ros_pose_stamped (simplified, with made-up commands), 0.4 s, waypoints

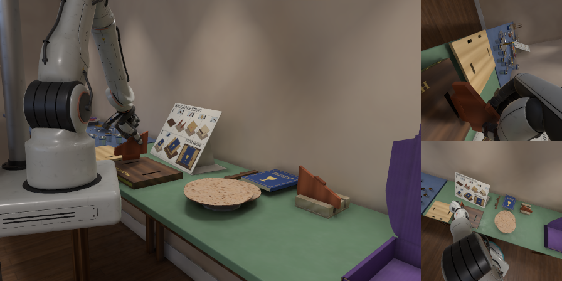R 299 594 125, 58 26 -77, -41 91 0, 6, tips 22 54 175, 34 82 177, 8 81 177, -14 61 80, -31 60 72. Base. Camera 148 -792 419, 33 92 -20, 94 -33 4
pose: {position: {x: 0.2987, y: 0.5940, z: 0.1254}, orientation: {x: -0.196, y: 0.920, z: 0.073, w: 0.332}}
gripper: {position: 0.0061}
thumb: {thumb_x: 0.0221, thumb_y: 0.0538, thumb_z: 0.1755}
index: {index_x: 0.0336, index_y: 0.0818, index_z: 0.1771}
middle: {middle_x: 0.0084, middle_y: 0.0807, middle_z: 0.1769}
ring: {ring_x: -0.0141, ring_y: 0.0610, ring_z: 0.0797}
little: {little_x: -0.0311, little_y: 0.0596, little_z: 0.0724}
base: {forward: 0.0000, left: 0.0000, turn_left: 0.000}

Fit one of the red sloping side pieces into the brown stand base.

pose: {position: {x: 0.2953, y: 0.5991, z: 0.1157}, orientation: {x: -0.196, y: 0.920, z: 0.074, w: 0.332}}
gripper: {position: 0.0000}
thumb: {thumb_x: 0.0219, thumb_y: 0.0778, thumb_z: 0.1665}
index: {index_x: 0.0316, index_y: 0.0709, index_z: 0.1731}
middle: {middle_x: 0.0076, middle_y: 0.0683, middle_z: 0.1714}
ring: {ring_x: -0.0143, ring_y: 0.0614, ring_z: 0.0794}
little: {little_x: -0.0301, little_y: 0.0586, little_z: 0.0729}
base: {forward: 0.0003, left: -0.0006, turn_left: 0.000}
